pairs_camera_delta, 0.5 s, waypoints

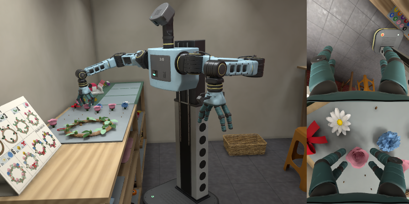R -480 14 1850, 9 93 35, 93 5 -38, 54, tips 19 -35 131, 19 35 131, -19 35 131, -19 -35 131. L 248 85 1042, 5 97 25, -55 -18 82, 112, tips 19 66 131, 19 -66 131, -19 -66 131, -19 66 131. Base. Camera 513, -5 -97 -25

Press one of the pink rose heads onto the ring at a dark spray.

R: position x=+0 y=+3 z=+1 grip=-33 thumb thumb_x=+0 thumb_y=+12 thumb_z=-1 index index_x=+0 index_y=-14 index_z=-2 middle middle_x=+0 middle_y=-14 middle_z=-2 ring ring_x=+0 ring_y=+14 ring_z=-2 | L: position x=+0 y=+0 z=+0 | base forward=+0 left=+0 turn_left=+0.0
